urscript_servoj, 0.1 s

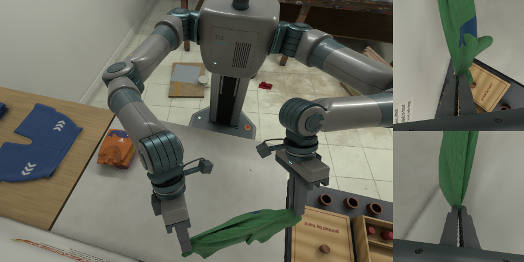R joints 98 10 -76 59 -103 73 -71, 864 13 306, 50 28 -82, 71 41 58, 5. L joints 107 39 -89 103 -111 99 -1, 713 272 306, 50 28 -82, -71 -41 -58, 4. Torso joints 646. Base. Camera 882 56 875, -50 -15 -85, -25 97 -2
servoj([1.7027, 0.1780, -1.3290, 1.0246, -1.8049, 1.2801, -1.2341]) # right
rq_move(246) # right
servoj([1.8612, 0.6837, -1.5494, 1.7939, -1.9303, 1.7346, -0.0170]) # left
rq_move(247) # left
set_torso([0.646])
set_base([0.000, 0.000, 0.0000])

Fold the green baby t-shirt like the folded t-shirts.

servoj([1.6895, 0.2248, -1.3340, 1.1206, -1.8156, 1.2846, -1.1843]) # right
rq_move(255) # right
servoj([1.8596, 0.6858, -1.5559, 1.8432, -1.9238, 1.7450, 0.0314]) # left
rq_move(255) # left
set_base([0.000, 0.000, 0.0004])
